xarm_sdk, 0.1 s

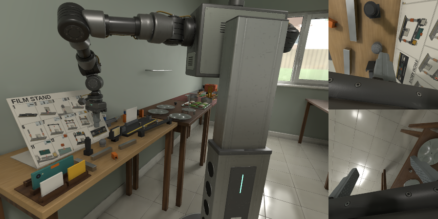R 544 -250 369, 0 0 -100, 0 100 0, 110. L 155 606 116, 0 0 -100, 69 73 0, 0. Camera -753 397 417, 96 -14 -23, -13 -99 4
right.set_servo_cartesian([544.0, -249.7, 369.1, -180.0, -0.1, -180.0])
right.set_gripper_position(850)
left.set_servo_cartesian([154.9, 606.4, 116.5, -179.8, 0.0, 136.5])
left.set_gripper_position(0)

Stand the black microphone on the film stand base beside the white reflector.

right.set_servo_cartesian([543.6, -250.0, 369.2, -180.0, 0.0, -180.0])
left.set_servo_cartesian([140.7, 610.1, 116.3, -179.8, 0.0, 139.2])
left.set_gripper_position(309)
